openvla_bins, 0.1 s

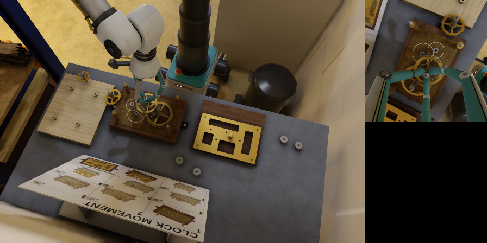R -116 -69 891, -9 52 85, 37 -78 51, 8, tips 0 -9 199, 10 6 199, -9 6 199. Base. Camera 872, 0 -38 -93

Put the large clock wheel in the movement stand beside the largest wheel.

128 129 130 128 128 128 0 128 128 128 128 128 128 128 128 128 128 128 128
